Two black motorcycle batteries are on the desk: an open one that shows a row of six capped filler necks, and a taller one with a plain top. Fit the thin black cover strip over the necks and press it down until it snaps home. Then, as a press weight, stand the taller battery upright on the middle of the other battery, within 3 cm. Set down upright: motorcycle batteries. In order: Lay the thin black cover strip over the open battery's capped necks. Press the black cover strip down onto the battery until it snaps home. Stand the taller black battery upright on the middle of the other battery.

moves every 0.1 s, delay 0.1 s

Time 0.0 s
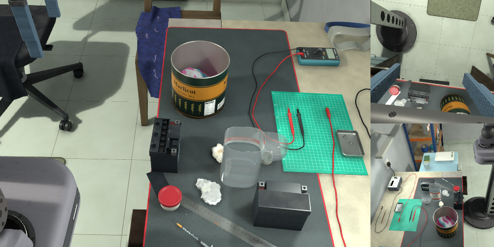C548 R429625423500600500502500600128e431547348

hold
R504505499500503500500
R511512498500508500493
R519519497500512500500
R525525495500516500491
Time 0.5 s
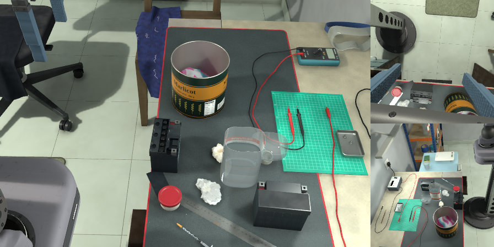C548 R435632422500600500515500599117e432547348

R528528495500518500500
R529528495500518500496
R530528494500518500500
R531527494500518500496
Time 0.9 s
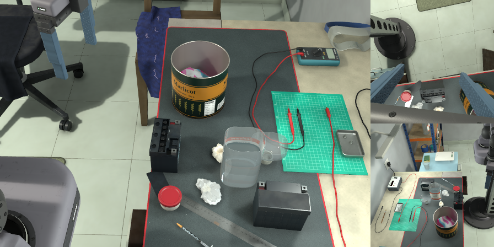C548 R446643421499600499539501592113e437548349

R532527494500518499500
R531527494500518499496
R531527494501518500500
R530526494501517500496
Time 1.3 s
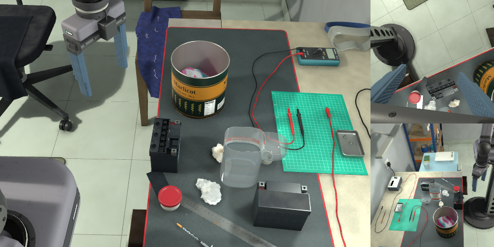C548 R460655418499600500563501578105e442551352

R530526494500518499500
R529525495500518499500
R527525495500518500500
R526524495500518500500
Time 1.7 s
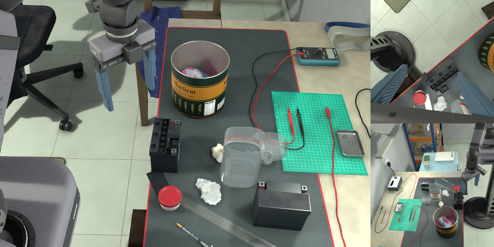C548 R474667416499600500584501555101e449555356

R524523496500517499500
R522522496500517499500
R520522496500518500500
R518521497500518500500
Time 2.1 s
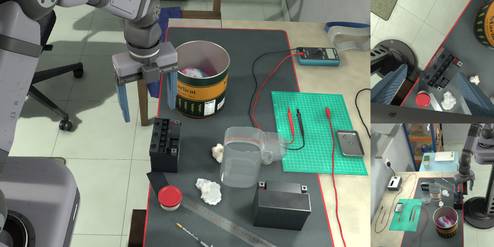C548 R482676414499600500594501534101e455560359

R514520497500518499500
R511518498501517499500
R508516498501516500500
R505514499500514500500
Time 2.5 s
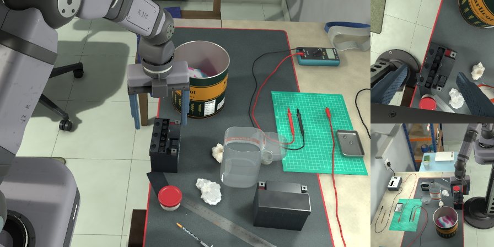C548 R488684413499600500600501508101e459564362

R503511500500511499500
R501508500500508499500
R500504500500505500500
R500502500500502500500
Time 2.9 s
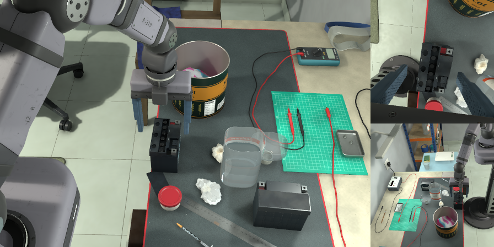C548 R488688413500600500600500494101e460566363

hold
R499500500500500500500
hold
hold
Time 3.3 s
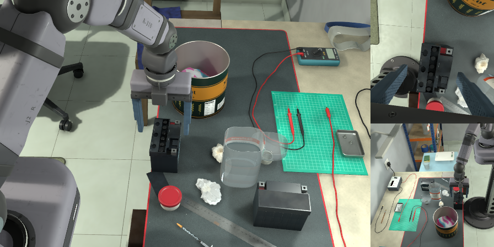C548 R488688413500600500600500494101e460566363

R501511500500500500497
R502523501
R503528501
R503527501
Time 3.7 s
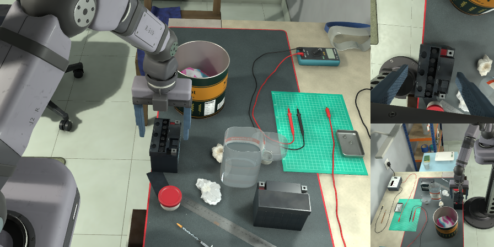C548 R489696414500600500600500494098e462571366

R502523500
R501518500
R501510501
hold
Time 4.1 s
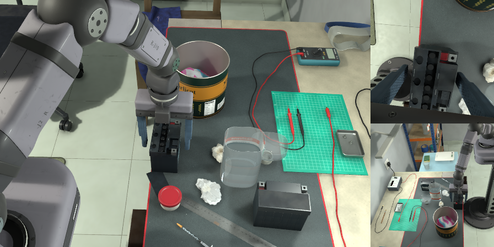C548 R490704414500600500600500494098e464576369

hold
hold
R500500500500500500460
hold
hold
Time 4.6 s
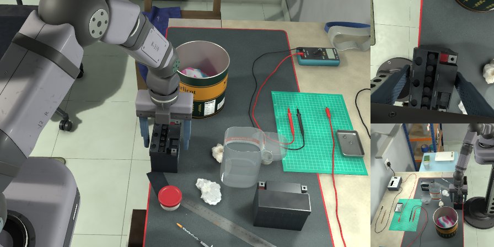C548 R490704414500600500600500494070e464576369

hold
R501496502
R502490505
R505488511501500500500
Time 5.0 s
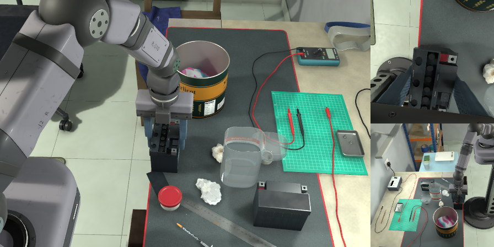C548 R490703414500600500600500494070e464576369

R507493515
R505497512
R503501506501499499500
R501505502501499499528
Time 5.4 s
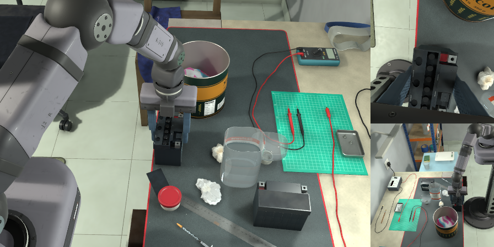C548 R492704419500600501600500495075e465579371

hold
hold
hold
hold
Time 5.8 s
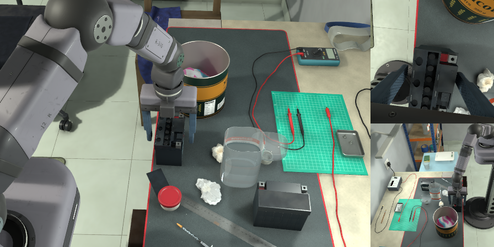C548 R492704420500600501600500495098e465580371

hold
hold
hold
R500487499
R500473497500500500497
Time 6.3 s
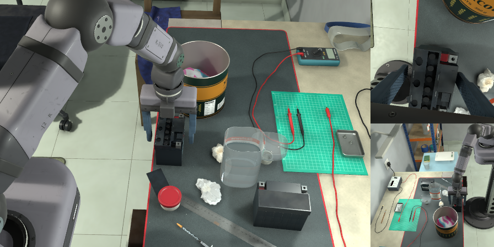C548 R492700419500600501600500495098e465579370

R500462493500498500500
R499460487500494501500
R500468474499490501500
R500481460499487500496
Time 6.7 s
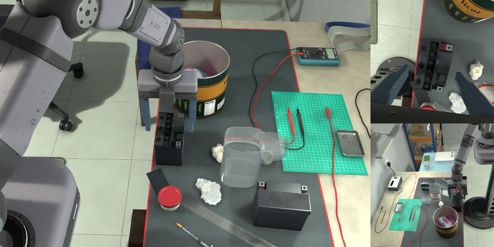C548 R492687413500600501600500503095e462566362

R500494453499486500500
R500504452499486500500
R500511454499487500500
R501514456499487500496
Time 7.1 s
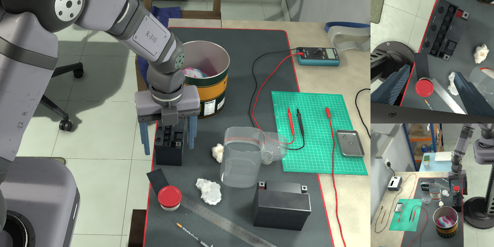C548 R493688390500600501596500526087e462558352

R500515462499488500500
R500515470499490500500
R500515480499492500500
R500513488500494500500
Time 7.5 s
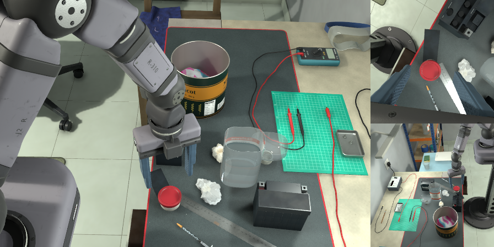C548 R493694379500600500592500539087e465558349

R500507495500497500500
R500502499499499500497
R500500500499500500497
R500500500500500500500
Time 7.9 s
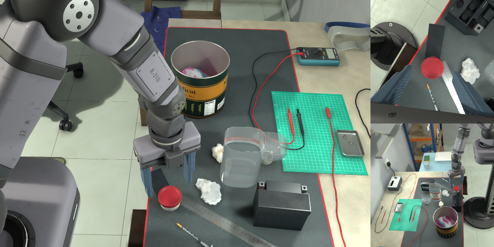C548 R493696377500600500591500542084e466559349

hold
hold
R500511501
R500522501500500500494
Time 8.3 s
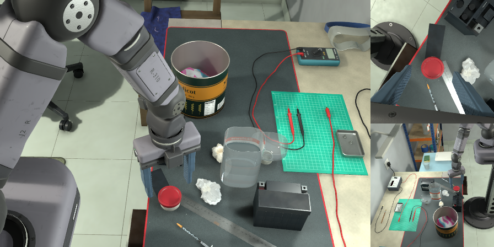C548 R493697377500600500591500542084e467560350

R501527500
R501526500
R500522500
R500517500
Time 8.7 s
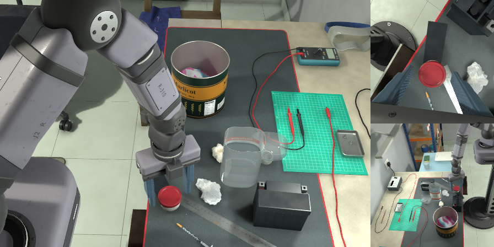C548 R493708377499600500591501542078e472567355

R500509500
R500503500500500499497
R500500500
R500500500500500500500
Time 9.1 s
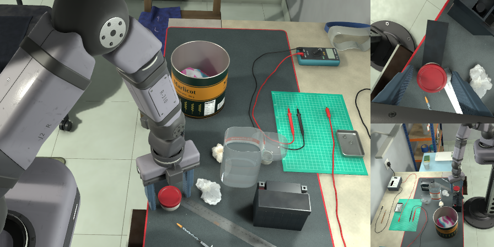C548 R493711377500600500591500542078e473569356

R500500500500500500497
hold
hold
hold
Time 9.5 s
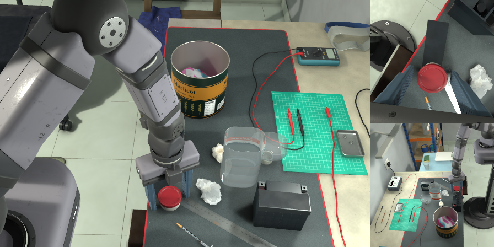C548 R493711377500600500591500542075e473569356

hold
R500499500500500500480
hold
R500500500
hold
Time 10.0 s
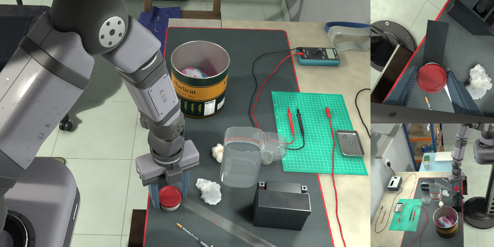C548 R493711377500600500591500542058e473569356

R504497498500500500496
R510490493
R515490488
R520497485
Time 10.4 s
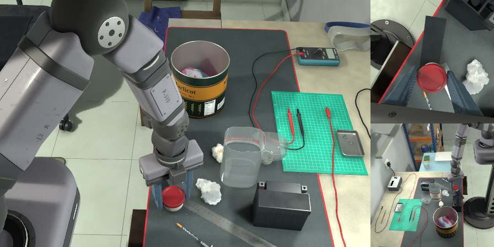C548 R497708375500600500591500542058e474567353

R517504488
R509510493
R503510498
hold
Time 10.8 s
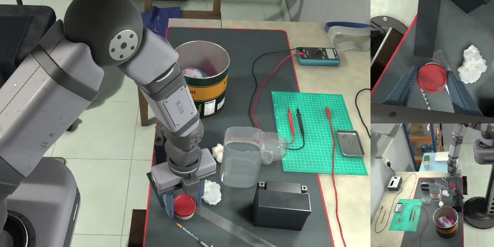C548 R502711371500600500591500542058e478570351

hold
hold
R499500500500500500518
hold
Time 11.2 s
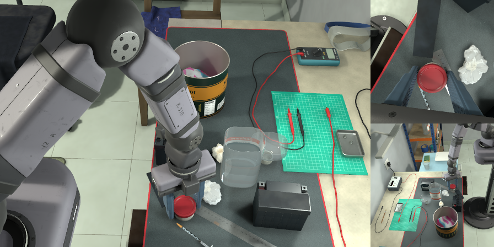C548 R501711371500600500591500542076e478570352

R500500500
hold
R500498500
R500489501
R498479503500500500496
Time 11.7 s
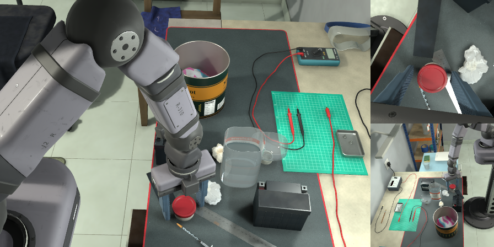C548 R502709371500600500591500542076e477569351

R490477512
R481482522
R476495528
R476507529500500501496
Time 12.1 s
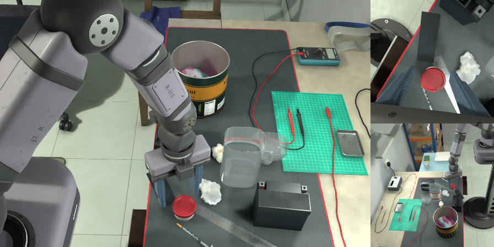C548 R494702380501600500591499542072e470564353

R480514524
R486517519
R491517512
R496514506
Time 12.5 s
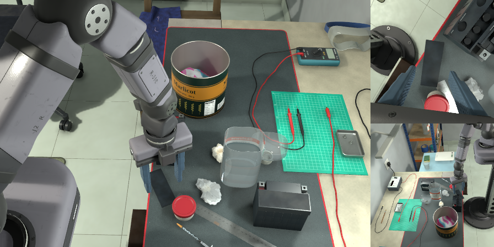C548 R488708387500600499591500542068e468569361

R499509502
R500503501
hold
hold
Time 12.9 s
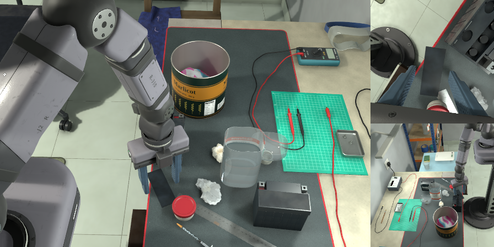C548 R487711389500600500591500542068e468571362

R500500500500500500486
R500501500
R500502500500500499500
R500502500
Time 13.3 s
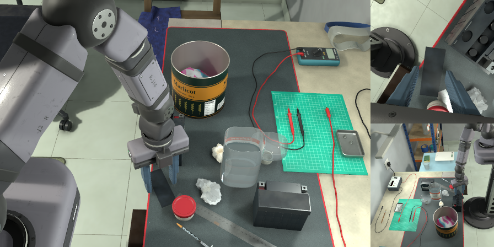C548 R487712389500600500591500542054e468571362

R499502500
R500503500
R500503500
R500503500
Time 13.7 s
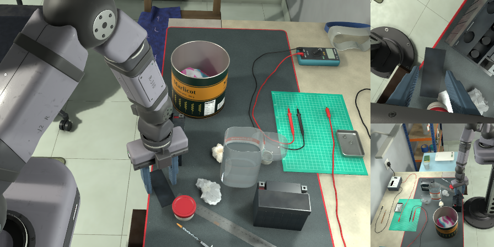C548 R487713389501600500591500542054e468572363

R500503500
R500502500
R500502500
R500503500
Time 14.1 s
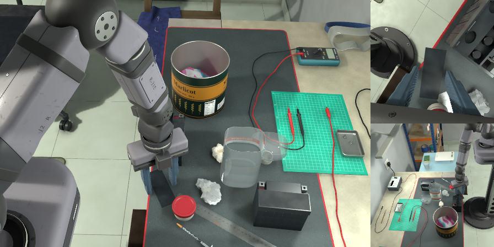C548 R487714389501600500591500542054e469573363

R500500500
hold
hold
hold
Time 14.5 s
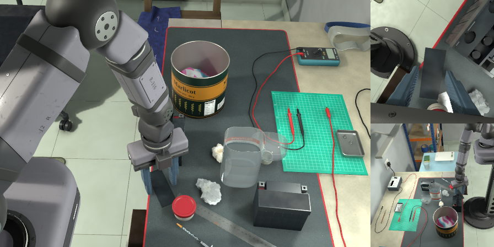C548 R487714389501600500591500542054e469573363

hold
hold
hold
R500501500500500500483
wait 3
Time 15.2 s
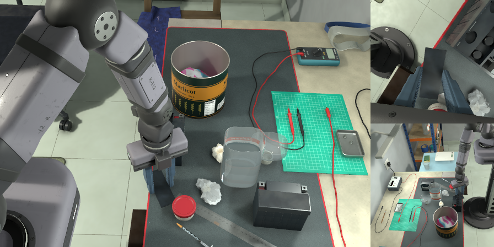C548 R487714389500600500591500542040e469573363

hold
R499498500500500500495
R497493500
R495484500
R494475500
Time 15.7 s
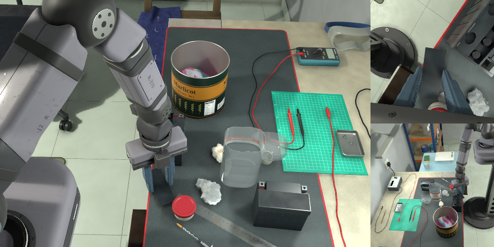C548 R485709388501600500591500542040e467570362

R495466500
R497462500
R499465500
R500473499
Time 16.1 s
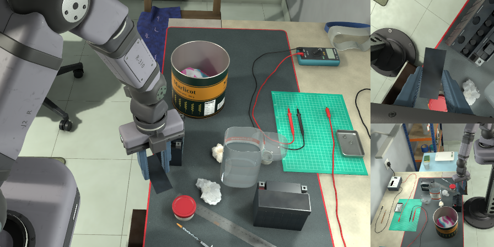C548 R484694388501600500591499542040e461559355

R500486500
R500496500
hold
hold
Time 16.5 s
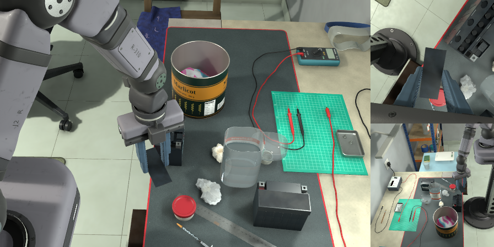C548 R484691388500600500591500542040e460557353

R503491506501505500500
R506483514501510500500
R507484527500513500500
R507490540500516500500
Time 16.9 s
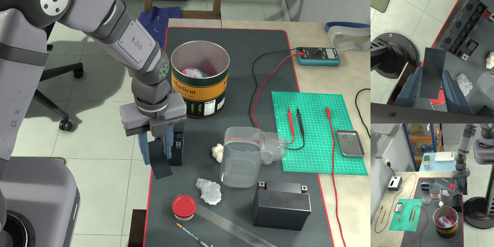C548 R487685397501600500596499527040e459557353

R507497546500517501500
R507502545500516501500
R505506539500514500500
R503508531501512499500
